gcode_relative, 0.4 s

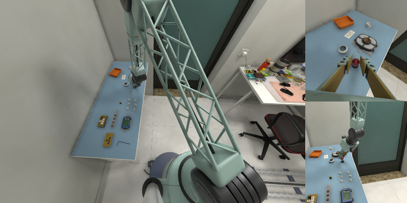R 799 449 69, 55 32 -77, 50 -86 0, 33. Camera 51 214 845, 56 3 -83, 5 -100 0

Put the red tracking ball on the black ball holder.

G91 G1 X0.1 Y-0.8 Z-14.1 A0.0 B0.0 C0.0 S28.7
